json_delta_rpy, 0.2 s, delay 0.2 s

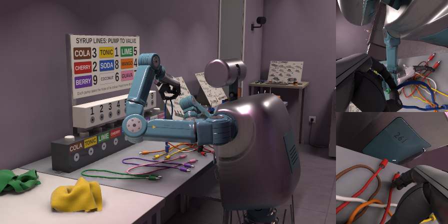R 352 -106 23, 5 7 -100, -73 69 1, 96, tips 16 -9 123, 21 98 126, 4 106 125. L 398 86 272, 27 -33 -90, 56 82 -13, 0, tips 18 -37 107, 20 -52 109, 6 -45 63. Base. Camera -351 1563 520, 45 -88 -18, -89 -46 0

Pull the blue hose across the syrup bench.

{"right": {"grip": 0.96}, "left": {"position": {"x": -3.4, "y": 3.7, "z": 42.6}, "rotation": {"roll": -2.7, "pitch": -2.1, "yaw": 0.8}, "grip": 0.01}}
